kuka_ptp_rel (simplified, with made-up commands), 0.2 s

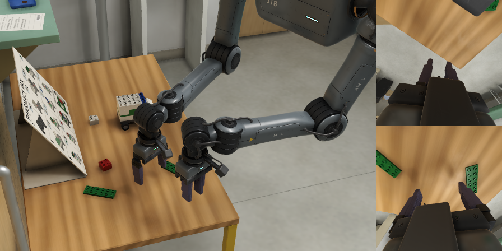R joints 2 -1 -10 87 11 -90 84, 438 -189 57, -1 0 -100, -100 -8 1, 94. L joints 13 -8 -26 82 -11 -97 -53, 455 9 124, 0 0 -100, -100 2 0, 33. Torso joints 518. Base. Camera 1219 728 1183, -56 -55 -62, -72 70 3

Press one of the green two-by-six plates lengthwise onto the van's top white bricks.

R: PTP_REL {A1 7.74, A2 -1.82, A3 4.45, A4 -10.33, A5 7.22, A6 3.08, A7 7.93}
